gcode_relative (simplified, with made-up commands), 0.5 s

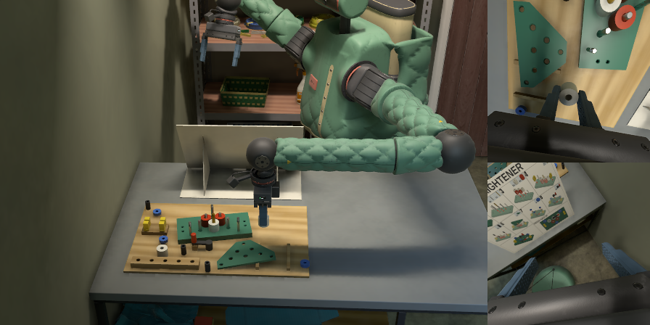R 550 -21 329, 33 27 -90, 64 -77 0, 110. L 680 549 92, 0 0 -100, -49 -87 0, 30. Base. Camera 1323 1780 1140, -36 -77 -53, -90 44 -2

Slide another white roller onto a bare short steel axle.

T1 G91 G1 X-0.1 Y-0.3 Z0.1
T2 G91 G1 X62.8 Y-69.6 Z23.1 A0.0 B0.0 C-14.2 S25.8
M100 (base) 0.0 0.0 0.1
